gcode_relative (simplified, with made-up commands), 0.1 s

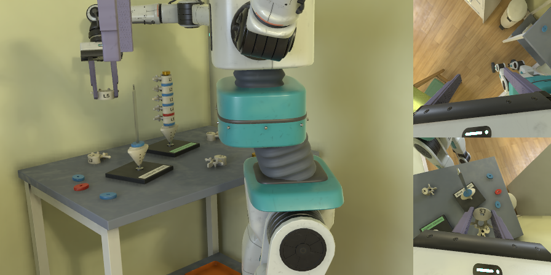R 476 -433 1002, -10 41 -91, 97 25 1, 51. L 293 369 1212, 0 0 -100, 0 -100 0, 128. Base. Camera 154 1223 1287, 1 -97 -26, -100 0 -4

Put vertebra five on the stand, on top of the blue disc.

T1 G91 G1 X-20.1 Y11.0 Z16.1 A-0.2 B0.2 C7.1 S40.9
